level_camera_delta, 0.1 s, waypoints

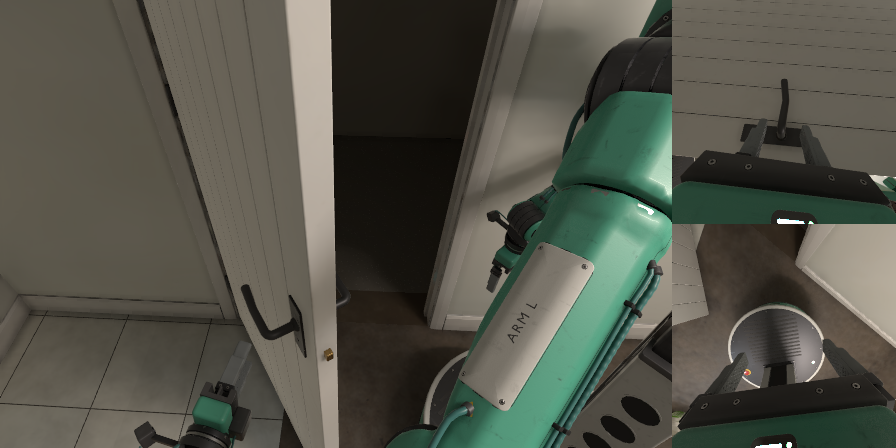R 432 1006 731, 0 100 0, 75 0 66, 110. L -154 694 343, 25 6 97, 12 -99 3, 49. Camera 1721, -1 74 67, 100 1 0

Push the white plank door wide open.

R499500500500500500500 L554519465513476497483
